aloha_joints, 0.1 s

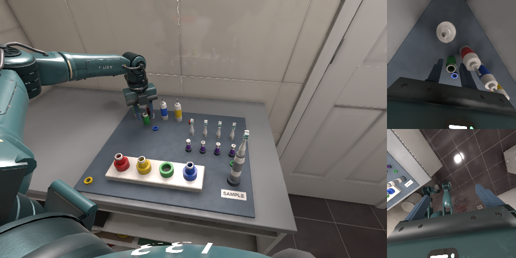R joints -19 137 37 102 -45 89 -145, 395 -271 341, 0 0 -100, 0 -100 0, 110. L joints 97 62 -115 71 -81 74 -119, 502 477 51, 0 0 -100, 81 -59 0, 40. Torso joints 350. Base. Head 29 42. Camera 103 40 485, 65 36 -67, 48 -88 0
[1.699, 1.077, -1.999, 1.239, -1.410, 1.295, -2.071, 0.36, -0.329, 2.389, 0.642, 1.789, -0.792, 1.547, -2.529, 1.00, 0.350, 0.000, 0.000, 0.000, 0.500, 0.736]

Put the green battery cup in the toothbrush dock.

[1.683, 1.075, -2.000, 1.236, -1.410, 1.278, -2.072, 0.36, -0.329, 2.389, 0.642, 1.789, -0.792, 1.547, -2.529, 1.00, 0.350, 0.000, 0.000, 0.000, 0.498, 0.736]
